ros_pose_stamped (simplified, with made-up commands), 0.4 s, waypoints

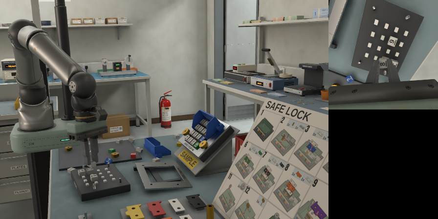R 632 185 68, 6 2 -100, 51 -86 1, 17. Base. Camera 1634 119 428, -94 28 -21, 29 96 -3
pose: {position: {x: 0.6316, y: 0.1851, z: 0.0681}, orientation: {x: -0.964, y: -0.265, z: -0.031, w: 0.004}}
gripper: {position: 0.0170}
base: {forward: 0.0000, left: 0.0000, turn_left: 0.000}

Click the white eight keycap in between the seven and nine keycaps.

pose: {position: {x: 0.6558, y: 0.1837, z: 0.0613}, orientation: {x: -0.997, y: -0.062, z: -0.043, w: 0.003}}
gripper: {position: 0.0080}
base: {forward: 0.0000, left: 0.0001, turn_left: 0.000}
